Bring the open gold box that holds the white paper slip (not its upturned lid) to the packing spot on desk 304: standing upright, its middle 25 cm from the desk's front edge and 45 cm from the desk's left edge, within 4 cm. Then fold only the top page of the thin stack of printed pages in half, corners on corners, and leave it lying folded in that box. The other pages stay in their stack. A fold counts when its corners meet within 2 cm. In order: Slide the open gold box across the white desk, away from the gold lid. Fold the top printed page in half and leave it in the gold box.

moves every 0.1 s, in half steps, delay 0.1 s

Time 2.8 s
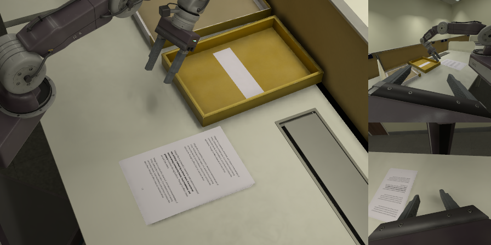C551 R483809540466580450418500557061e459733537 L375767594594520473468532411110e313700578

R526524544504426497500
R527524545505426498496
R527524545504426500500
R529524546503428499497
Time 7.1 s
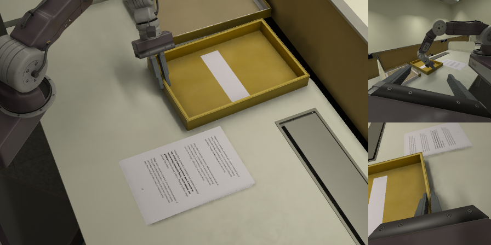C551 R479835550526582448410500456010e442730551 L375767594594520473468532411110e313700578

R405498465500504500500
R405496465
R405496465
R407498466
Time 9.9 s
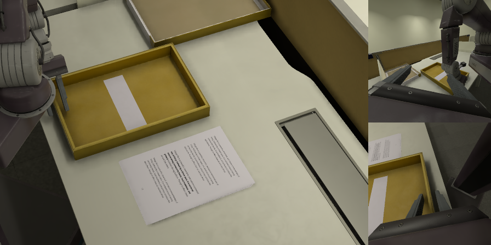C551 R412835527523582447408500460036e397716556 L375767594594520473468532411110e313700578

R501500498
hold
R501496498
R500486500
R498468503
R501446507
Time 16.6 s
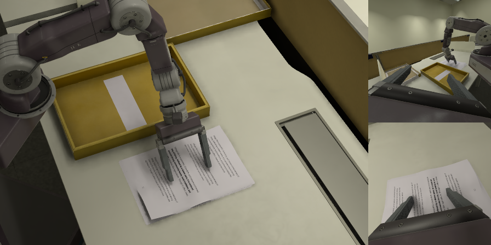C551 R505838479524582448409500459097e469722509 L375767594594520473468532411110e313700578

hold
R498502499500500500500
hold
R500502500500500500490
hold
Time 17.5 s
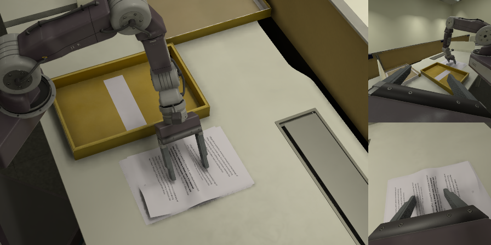C551 R505838479524582448409501459085e469722509 L375767594594520473468532411110e313700578

R501504498502500501490
hold
R500502500500500500497
hold
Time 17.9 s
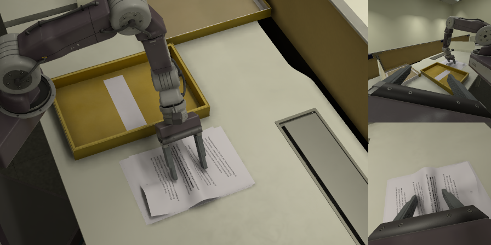C551 R505838479524582448409500459072e469722509 L375767594594520473468532411110e313700578

R501504498500500500490
hold
R498502499503500499497
hold
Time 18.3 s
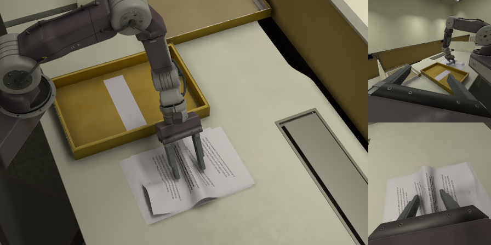C551 R505838479524582448409500458060e469722509 L375767594594520473468532411110e313700578

hold
hold
R500502500500500500490
R500502500500500500490
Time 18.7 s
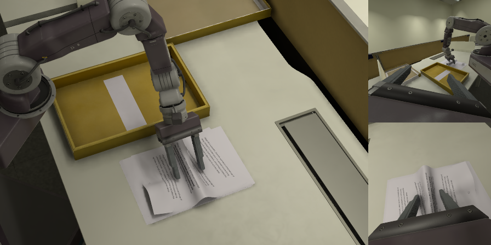C551 R505838479524582448409500458051e469722509 L375767594594520473468532411110e313700578

hold
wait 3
R500498500
R500494500
R499488497500500500503
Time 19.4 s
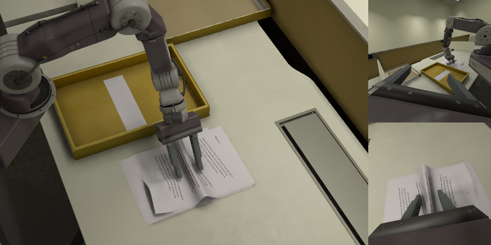C551 R505838479524582448409500458050e469722509 L375767594594520473468532411110e313700578

R499484497500500500490
R498486499
R498490499501500498490
R498494499500500500490
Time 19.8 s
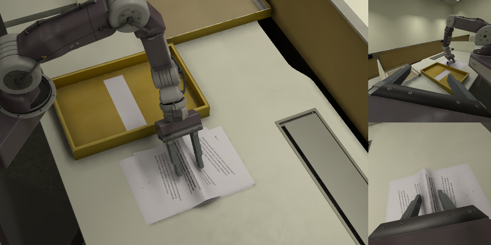C551 R505836479524582448409501458040e468720509 L375767594594520473468532411110e313700578

R498494499500500500490
R500494500500500500490
R498494499500500500490
R498494499500500500490
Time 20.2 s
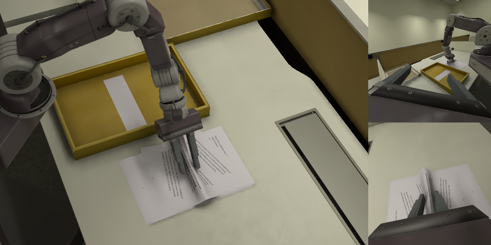C551 R505835479524582448409500458032e467719509 L375767594594520473468532411110e313700578

R498494499500500500490
R498494499500500500490
R498492499500500500490
R498478499500500500490
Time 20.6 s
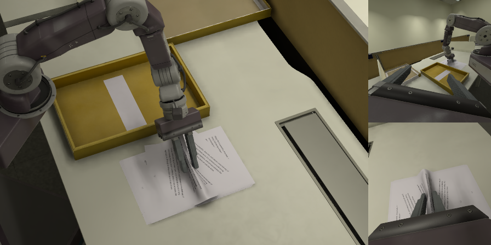C551 R505834479524582448409500458011e467718509 L375767594594520473468532411110e313700578

R498458499500500500495
R498430499500500500495
R498408499500500500495
R498396499500502500495
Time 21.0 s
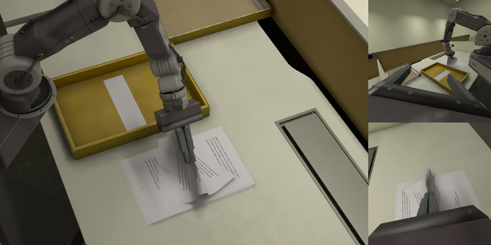C551 R505820479524582448409500458002e461707507 L375767594594520473468532411110e313700578

R497390498500502500500
R493392508502500497500
R487400520502502492500
R473428549505504482500
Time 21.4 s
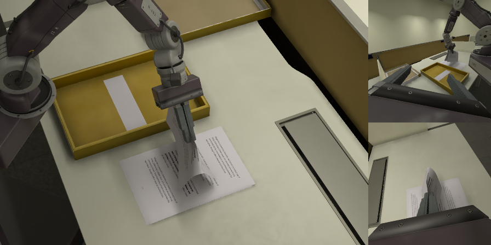C551 R504798481527582449409504459002e447693505 L375767594594520473468532411110e313700578

R460460576510506474500
R452486590510506469500
R450502593513506468500
R449510595514506467500
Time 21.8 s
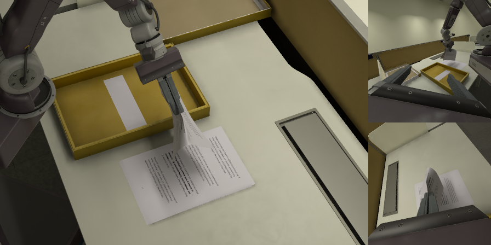C551 R495793499542578453411526463002e435688512 L375767594594520473468532411110e313700578

R449512595515506465500
R449510595515506465500
R449510595514506467500
R449510595514506467500
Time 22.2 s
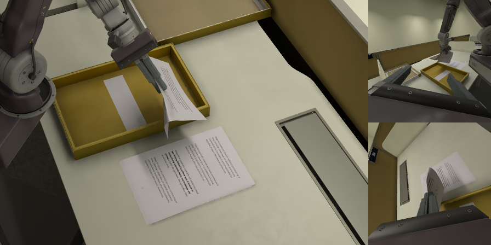C551 R484795519559569458419551471002e428690526 L375767594594520473468532411110e313700578

R449508595514506467500
R449506591516506468500
R453506584515506469500
R464506565511504476500
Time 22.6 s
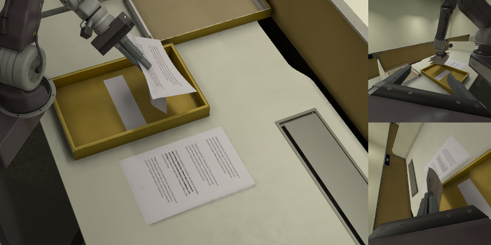C551 R474797538572557461433571480002e418698541 L375767595594520473468532411110e313700578

R476506544507502483500
R488502521
R496500507
hold
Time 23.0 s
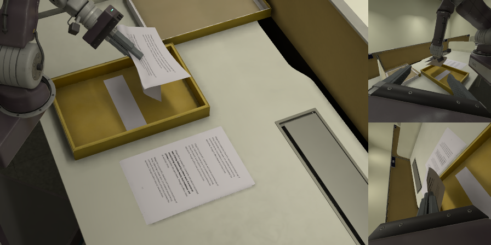C551 R470797544576553462438576483002e414702546 L375767594594520473468532411110e313700578

hold
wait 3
R502500497
hold
hold
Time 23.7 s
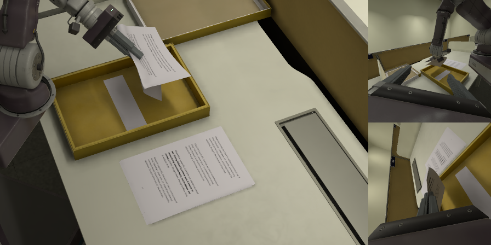C551 R471798544576553462438576483002e414702546 L375767594594520473468532411110e313700578

hold
R499516497
R500534496499502497500
R500556496
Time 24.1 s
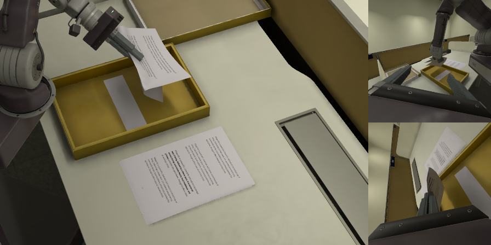C551 R471801544576552461438577483002e415706549 L375767594594520473468532411110e313700578

R498570495500502500500
R495574493
R489572491
R478564490
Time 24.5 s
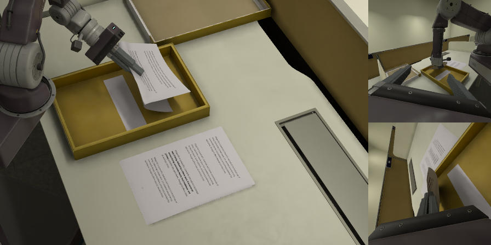C551 R470816543576552460439577483002e416719557 L375767595594520473468532411110e313700578

R469556485
R464550482
R462548481
R468540484
